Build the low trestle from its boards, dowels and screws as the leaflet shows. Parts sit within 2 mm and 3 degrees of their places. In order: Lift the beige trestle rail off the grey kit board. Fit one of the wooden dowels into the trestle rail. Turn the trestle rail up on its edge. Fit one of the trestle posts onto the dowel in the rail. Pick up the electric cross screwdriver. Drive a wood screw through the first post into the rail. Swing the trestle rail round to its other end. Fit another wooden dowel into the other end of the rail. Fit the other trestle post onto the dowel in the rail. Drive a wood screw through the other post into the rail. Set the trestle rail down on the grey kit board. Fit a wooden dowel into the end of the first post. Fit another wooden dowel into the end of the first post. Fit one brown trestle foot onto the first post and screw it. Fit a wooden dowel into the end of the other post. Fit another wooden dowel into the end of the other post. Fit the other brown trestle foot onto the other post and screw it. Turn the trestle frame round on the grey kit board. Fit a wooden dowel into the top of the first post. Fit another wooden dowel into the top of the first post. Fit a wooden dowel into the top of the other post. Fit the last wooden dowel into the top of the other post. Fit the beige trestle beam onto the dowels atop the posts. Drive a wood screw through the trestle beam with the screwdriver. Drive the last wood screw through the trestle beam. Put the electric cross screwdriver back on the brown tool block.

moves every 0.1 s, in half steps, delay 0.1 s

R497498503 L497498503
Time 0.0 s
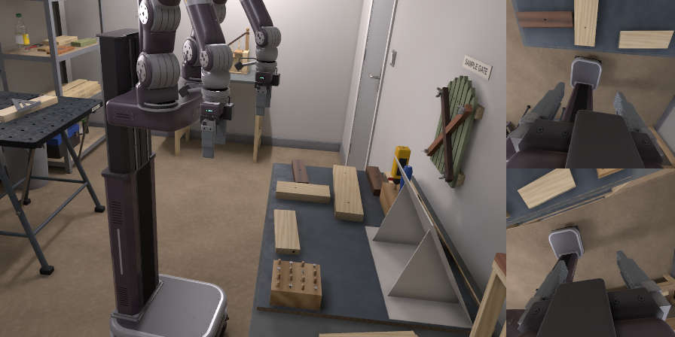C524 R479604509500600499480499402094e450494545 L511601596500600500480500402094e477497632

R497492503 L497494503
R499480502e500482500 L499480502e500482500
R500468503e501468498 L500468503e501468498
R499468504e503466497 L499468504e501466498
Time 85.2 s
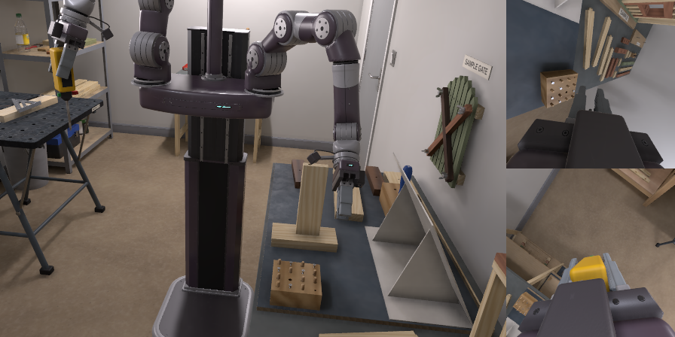C524 R376565525471592474433500574046e415484599 L559631475494570429495429430020e549527538

L390542480557510468500
L391552500561508479500
L418574521561498495500
L443590540557486511500
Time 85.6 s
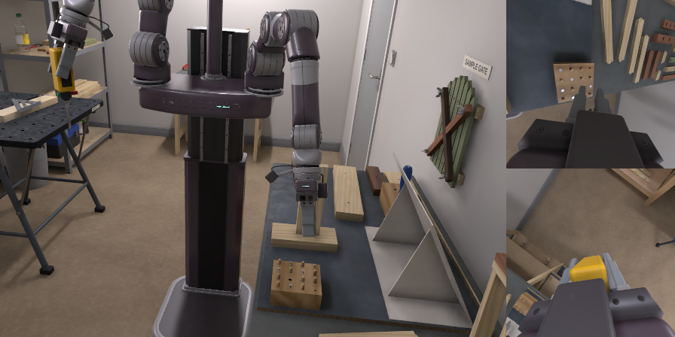C524 R375565525471592474433500574046e415484599 L538640468509592462476465410020e525529526

L452584554548480518500
L455562554535480518500
L471530539519488512500
L490508518
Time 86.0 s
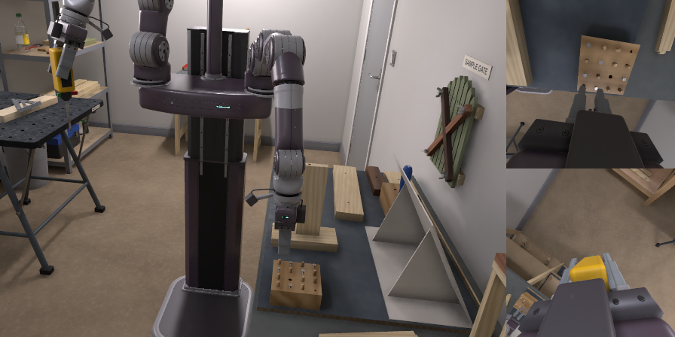C524 R376565525471592474433500574046e415484600 L526657477502600497489497401020e520543519

L499498504502498501500
hold
L502498501500500500500
L502502501
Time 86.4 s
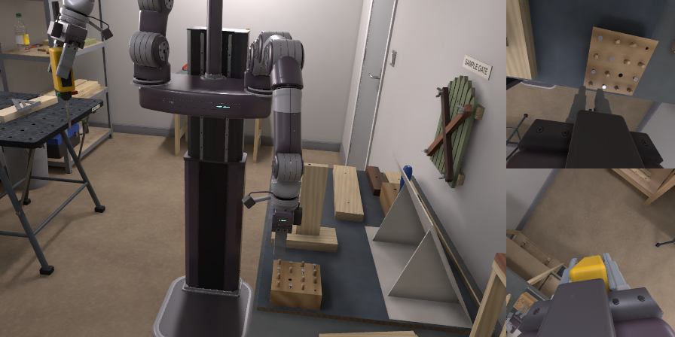C524 R375565525471592474433500574046e415484599 L525658479500600500491500400020e520545519

L504518501
L509534502
L506534502
L503526503
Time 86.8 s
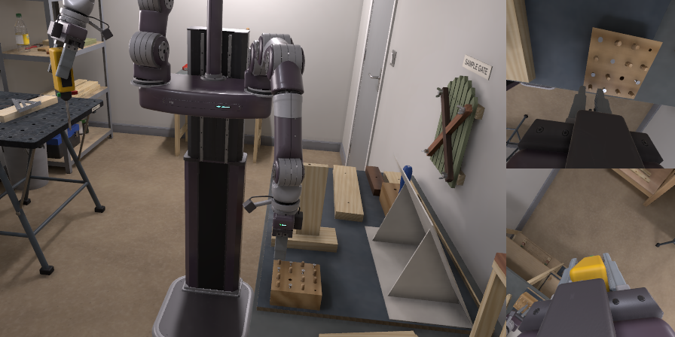C524 R376565525471592474433500574046e415484599 L525662479500600500491500400020e520549518

L502520501
L500518503
L500512503
hold
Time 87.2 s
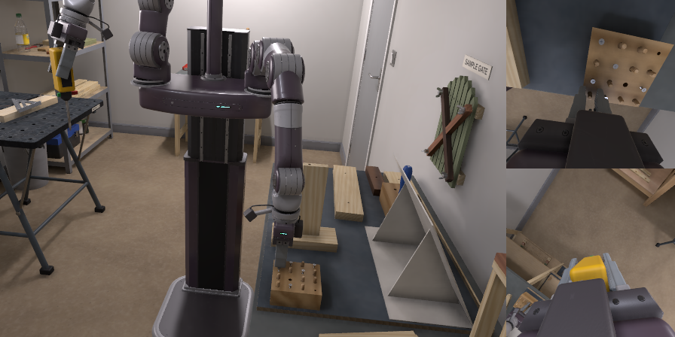C524 R376565525471592474433500574046e415484599 L526668479500600500491500400020e521554518

hold
L500500503500500500480
hold
hold
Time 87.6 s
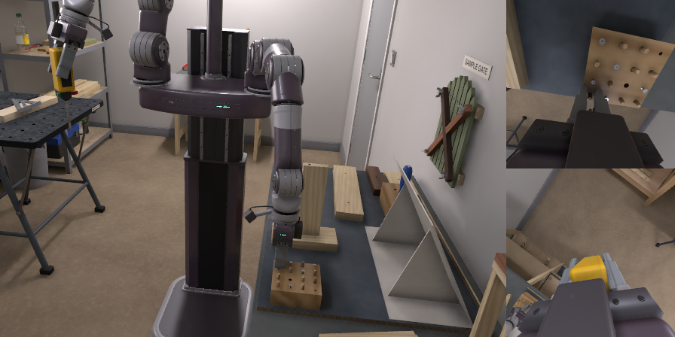C524 R375565525471592474433500574046e415484599 L526668479500600500491500400007e521554518

hold
hold
hold
hold
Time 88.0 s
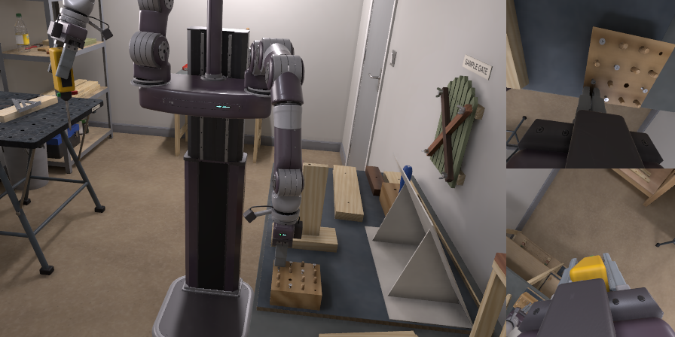C524 R376565525471592474433500574046e415484599 L526668479500600500491500400006e521554518

L500486500
L500470503
L503444508
L508424521
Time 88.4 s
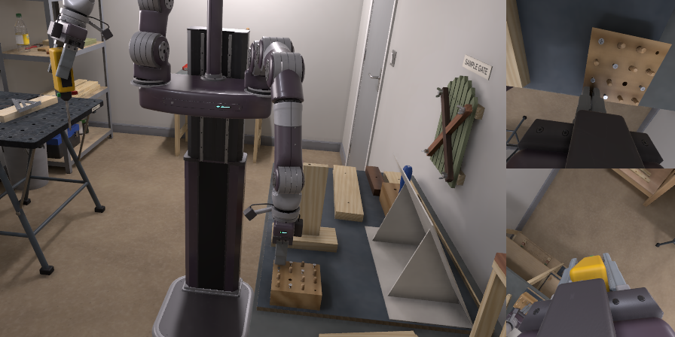C524 R376565525471592474433500574046e415484599 L526665479500600500491500400006e521551518

L516406536
L523398552
L527396564
L530398569
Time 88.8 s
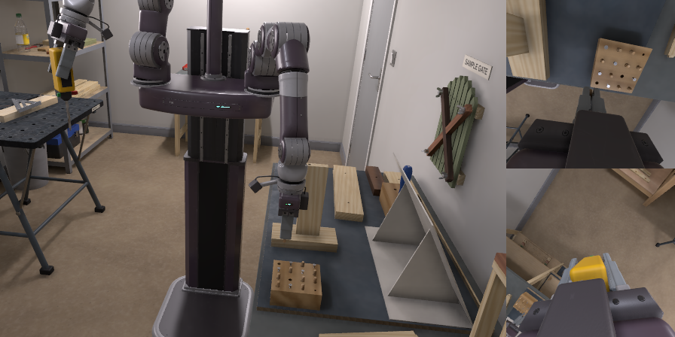C524 R376565525471592474433500574046e415484600 L529647485500600499491499400006e523532523

L533400572503498500500
L533402574
L533404577
L533406580
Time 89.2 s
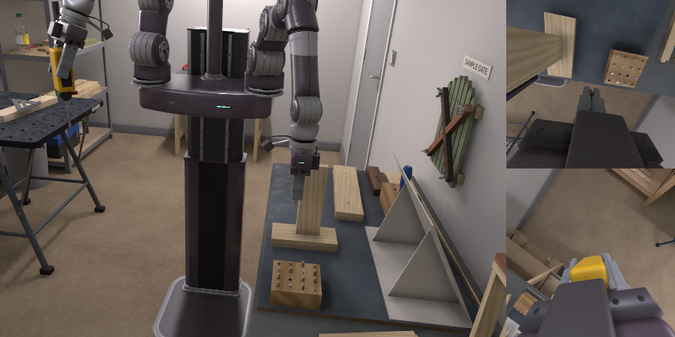C524 R376565525471592474433500575046e415484599 L535627500500600499492499400006e526511536

L534410583501498498500
L532420582
L529448570
L523476555
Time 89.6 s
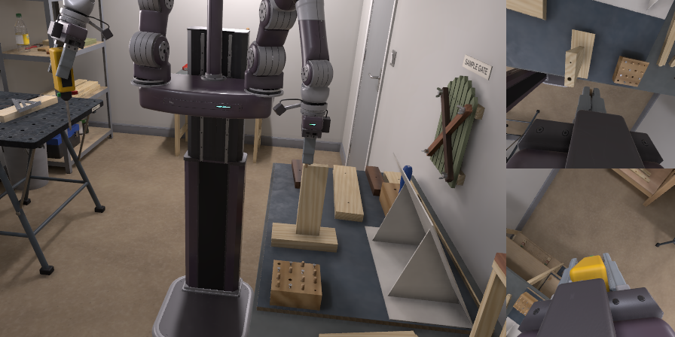C524 R376565525471592474433500575046e415484599 L542609517501600498493498400006e527495554

L516492536
L510496519
hold
hold
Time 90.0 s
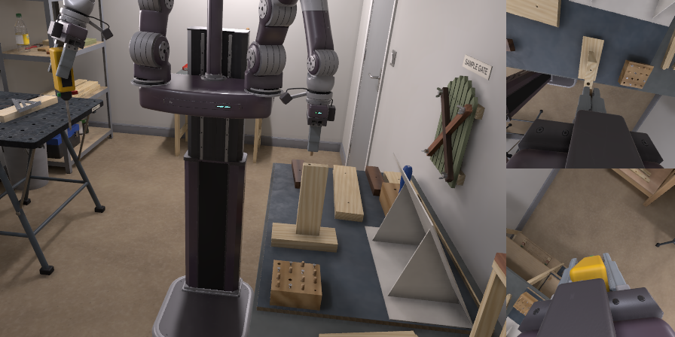C524 R376565525471592474433500574046e415484599 L545606525501600499493499400006e528491560

L500498503
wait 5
L500498503
hold
hold
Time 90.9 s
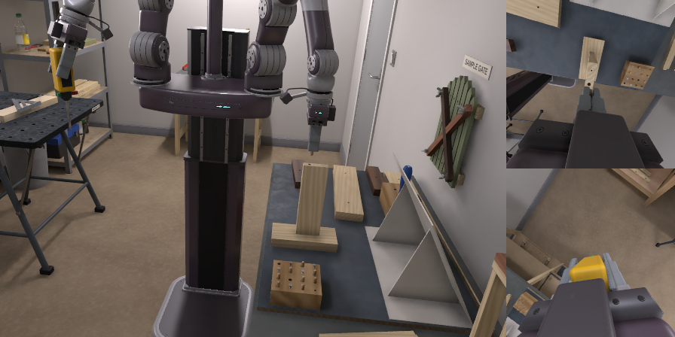C524 R376565525471592474433500574046e415484599 L545606525501600500493500400006e528491560

L500518506
L499536507500500503500
L498534506
L497522503
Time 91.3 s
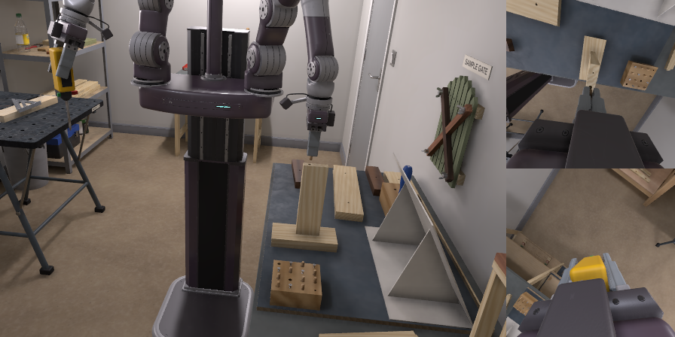C524 R376565525471592474433500574046e415484599 L545610526499600500493500400006e530493558

L499514504
L500510503
L500510503
L499510504
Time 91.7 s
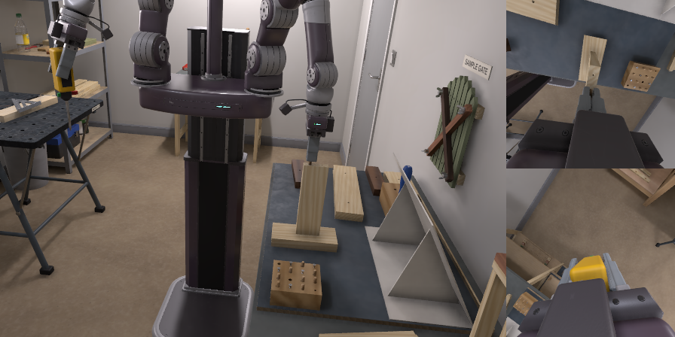C524 R376565525471592474433500574046e415484599 L545614525499600500493500400006e531495555

L502510504
hold
hold
hold
L502502504
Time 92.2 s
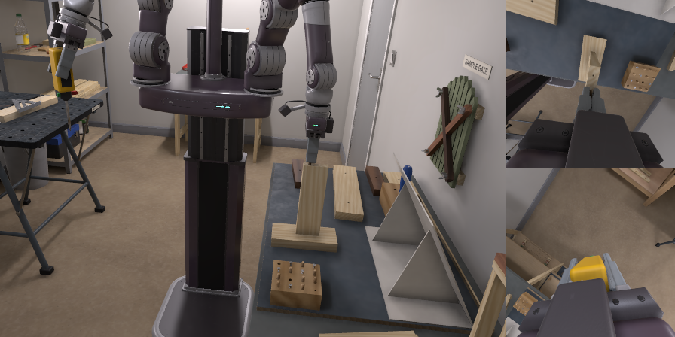C524 R375565525471592474433500574046e415484599 L545614525500600500493499400006e531496554

L502498504500500500510
L500498503500500500508
L500494503
L497480503
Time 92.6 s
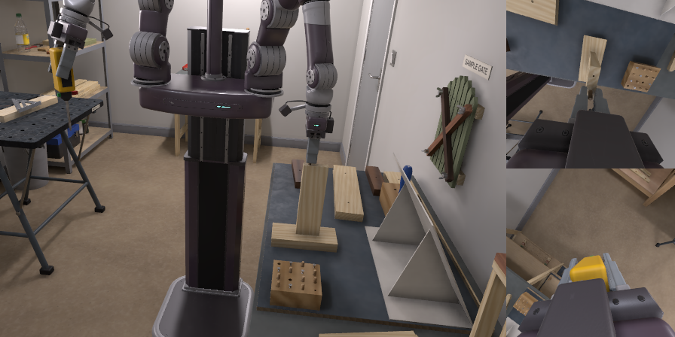C524 R376565525471592474433500574046e415484599 L545614525500600500493500400014e531496555

L497468503
L497474503
L500488503
hold
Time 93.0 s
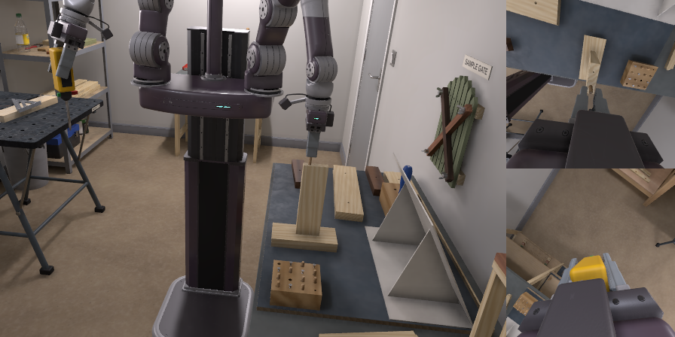C524 R376565525471592474433500574046e415484599 L544610526500600500493500400014e530493558

L502498501
L499498502500500500486
L499498502
hold
